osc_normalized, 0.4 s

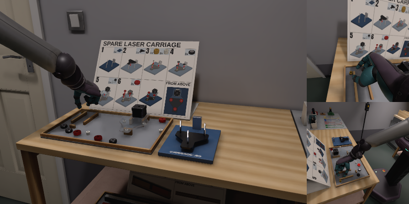R 679 185 52, 13 42 -90, 96 -29 0, 11, tips 15 28 124, 15 65 125, 6 43 74, -10 40 66, -21 39 59. Camera -26 -503 388, 83 46 -33, 48 -88 -2

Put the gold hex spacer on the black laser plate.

[0.027, 0.052, -0.099, 0.000, 0.001, 0.109, 0.77, 0.000, 0.000, 0.000, 0.000, 0.000, 0.000, 0.000, 0.000, 0.000, 0.000, 0.000, 0.000, 0.000, 0.000, 0.000]
